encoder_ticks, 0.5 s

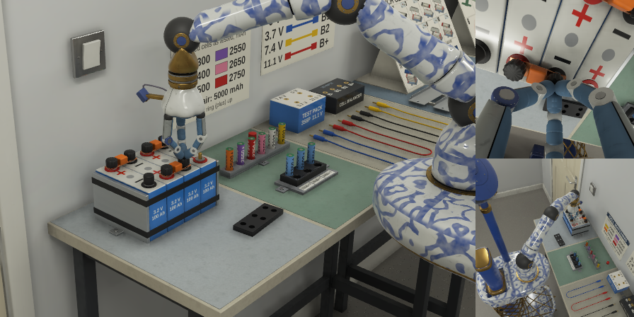R joints -32 49 8 62 -6 69 139, 536 350 154, 0 0 -100, -15 -99 0, 1, tips 0 -9 145, 8 4 146, -8 4 146. Torso joints 579. Base. Camera -509 1455 853, 57 -70 -43, -77 -64 2
1684,2602,2142,2757,1974,2838,3624,1,0,-9,145,8,4,146,-8,4,146,579,0,0,2048

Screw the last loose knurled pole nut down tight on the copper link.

1732,2605,2237,2755,1898,2852,3149,5,0,-11,146,8,5,146,-9,5,146,579,0,0,2048
